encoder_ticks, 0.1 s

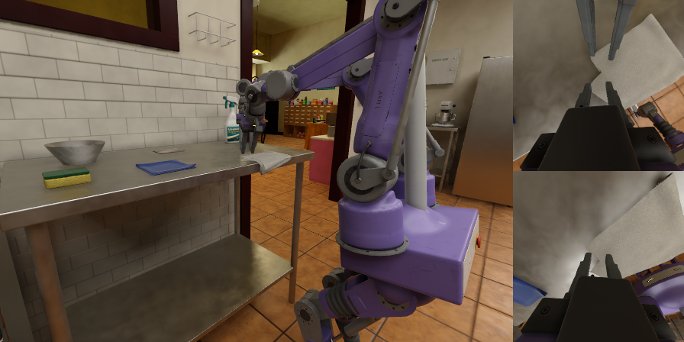R joints -26 27 87 5 85 70, 462 102 944, -13 12 -98, -71 -71 0, 27. L joints 4 -14 103 18 55 -37, 404 145 945, 45 -22 -86, -44 -90 0, 27. Torso joints 236. Camera -283 774 1102, 69 -68 -25, -70 -71 2
1752,2351,3039,2107,3013,2845,27,2090,1886,3218,2258,2672,1630,27,236

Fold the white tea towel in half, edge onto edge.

1753,2353,3057,2108,3011,2845,27,2091,1892,3239,2258,2672,1628,27,236
